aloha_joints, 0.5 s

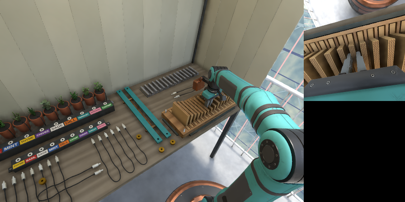R joints 22 -6 118 0 69 -36, 529 -192 55, 0 0 -100, -23 97 0, 14. Base. Camera -26 397 805, 66 -27 -70, -36 -93 3
[0.389, -0.112, 2.056, 0.002, 1.197, -0.621, 0.12, 0.000, 0.000, 0.000]

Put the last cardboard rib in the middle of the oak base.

[0.389, -0.112, 2.057, 0.003, 1.198, -0.621, 0.26, 0.000, 0.000, 0.000]
